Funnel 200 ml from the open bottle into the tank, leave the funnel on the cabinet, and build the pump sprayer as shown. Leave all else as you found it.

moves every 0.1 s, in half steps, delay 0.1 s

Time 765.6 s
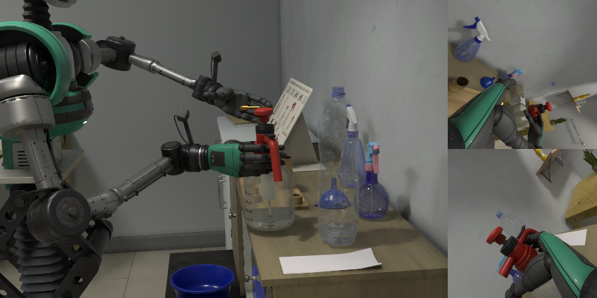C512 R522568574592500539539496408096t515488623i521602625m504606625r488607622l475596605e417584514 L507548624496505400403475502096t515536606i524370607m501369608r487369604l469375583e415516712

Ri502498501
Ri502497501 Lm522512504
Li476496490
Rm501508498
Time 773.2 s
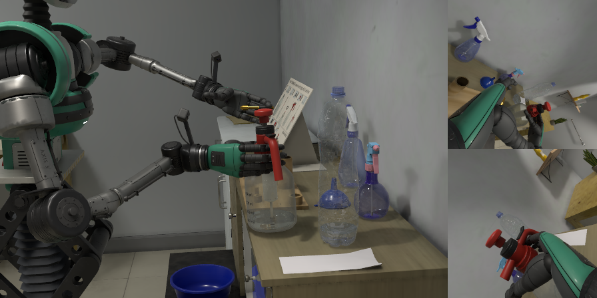C512 R522568574592500539539496408096t515488623i521597626m504607626r488607622l476597605e417584514 L507548624496505400403475502096t515536606i524370607m501370608r487369604l469375583e415516712

Rm501508497 Lm523511505
hold
Ri502498501 Li475495491
hold
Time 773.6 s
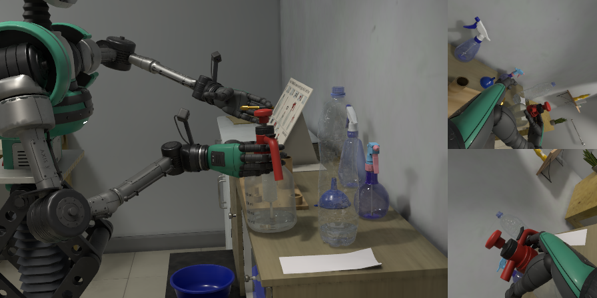C512 R522568574592500539539496408096t515488623i521597627m504606626r488607622l476597605e417584514 L507548624496505400403475502096t515536606i524370607m501368608r487369604l469375583e415516712

Ri503500500
Ri503500499 Lm522513505
Ri503501499m501511496
Ri503503499 Lm522513504
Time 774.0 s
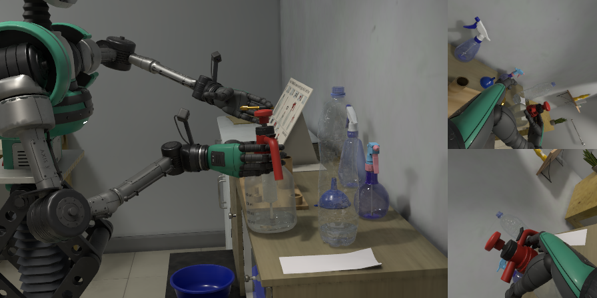C512 R522568574592500539539496408096t515488623i521599626m505604626r488607622l476596605e417584514 L507548624496505400403475502096t515536606i524369607m501369608r487369604l469375583e415516712

Ri503505498m500512496
Ri503506498 Li476497491m522513504
Ri504506498m500512496
Ri504505498m501512496
